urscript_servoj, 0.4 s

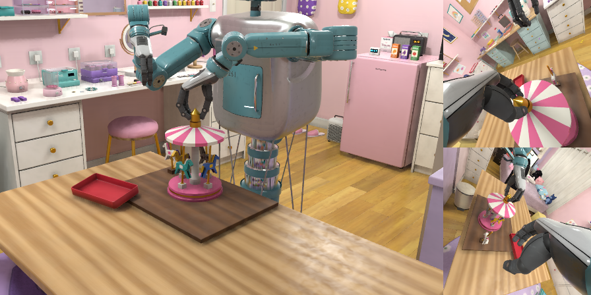R joints 65 10 -21 105 54 -112 -4, 502 -79 298, 0 0 -100, 55 84 0, 46, tips 15 16 125, 24 77 125, 6 77 125. L joints 113 55 -103 101 103 -51 -9, 536 204 246, 0 0 -100, -61 79 1, 19, tips 16 -30 124, 23 -65 125, 6 -65 125. Torso joints 272. Base. Camera 1366 1157 587, -66 -68 -33, -72 69 2
servoj([1.1276, 0.1712, -0.3702, 1.8393, 0.9456, -1.9554, -0.0758]) # right
rq_move(132) # right
set_thumb([0.015, 0.016, 0.125]) # right
set_index([0.024, 0.077, 0.125]) # right
set_middle([0.006, 0.077, 0.125]) # right
servoj([1.9709, 0.9548, -1.7984, 1.7567, 1.8038, -0.8864, -0.1650]) # left
rq_move(203) # left
set_thumb([0.016, -0.030, 0.124]) # left
set_index([0.023, -0.065, 0.125]) # left
set_middle([0.006, -0.065, 0.125]) # left
set_torso([0.272])
set_base([0.000, 0.000, 0.0000])

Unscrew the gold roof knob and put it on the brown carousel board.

servoj([1.1283, 0.1706, -0.3723, 1.8357, 0.9438, -1.9539, -0.0770]) # right
set_thumb([0.015, 0.016, 0.124]) # right
set_index([0.024, 0.077, 0.126]) # right
set_middle([0.006, 0.078, 0.125]) # right
servoj([2.1102, 0.9025, -1.9491, 1.9869, 1.2119, -1.0184, 1.0254]) # left
rq_move(242) # left
set_thumb([0.016, -0.045, 0.120]) # left
set_index([0.023, -0.059, 0.124]) # left
set_middle([0.006, -0.058, 0.122]) # left
set_base([0.000, 0.000, 0.0001])
